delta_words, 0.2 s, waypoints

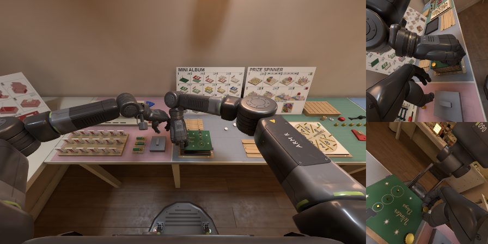R -1 522 319, 0 100 0, 17 0 -98, 9, tips 15 33 124, 25 56 125, 5 59 125, -10 43 56, -22 42 51. L -102 488 379, 0 100 0, -87 0 -50, 28, tips 15 -25 125, 24 -68 125, 6 -68 126, -10 -40 66, -21 -39 59. Base. Head 0 47. Camera 602, 0 75 66, 100 0 0

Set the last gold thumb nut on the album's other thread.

R down 4 near 1 tipaway 0 close 9t503521492i497489495m500489495r500500500l501500500 L right 0 close 1t500500500i500500500m500500500r500500500l500500500 B500500500
